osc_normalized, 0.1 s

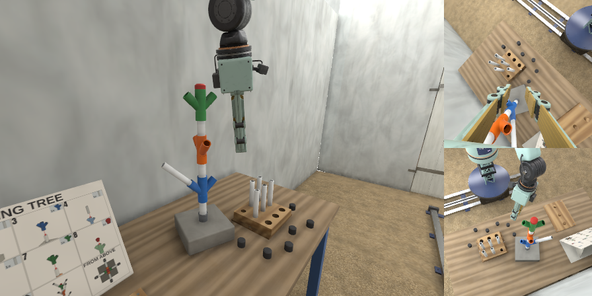R 874 -7 387, 6 -24 -97, -62 75 -23, 44. Camera 511 494 534, 63 -73 -27, -75 -66 1

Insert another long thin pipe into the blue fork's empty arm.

[0.010, -0.111, -0.097, 0.043, 0.009, 0.019, 0.50]
